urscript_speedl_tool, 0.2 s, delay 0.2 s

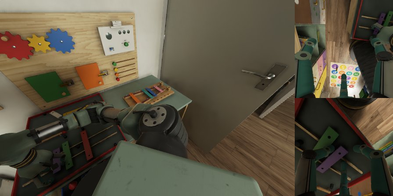R -429 549 118, 0 100 0, -63 0 -77, 55, tips 0 -36 147, 31 18 147, -31 18 147. L -563 304 -50, 0 100 0, 27 0 96, 142, tips 0 82 147, 71 -41 147, -71 -41 147. Base. Head -75 41. Camera 578, 0 66 75, 100 0 0

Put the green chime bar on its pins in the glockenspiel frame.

speedl(in_tool([0.004, -0.019, 0.000, 0.00, 0.00, 0.00]), a=5) # right
rq_move(155) # right
set_thumb([0.000, 0.000, 0.000]) # right
set_index([0.000, 0.000, 0.000]) # right
set_middle([0.000, 0.000, 0.000]) # right
speedl(in_tool([0.000, 0.000, 0.000, 0.00, 0.00, 0.00]), a=5) # left
rq_move(0) # left
set_thumb([0.000, 0.000, 0.000]) # left
set_index([0.000, 0.000, 0.000]) # left
set_middle([0.000, 0.000, 0.000]) # left
set_base([0.000, 0.000, 0.00])
set_head([0.00, 0.00])
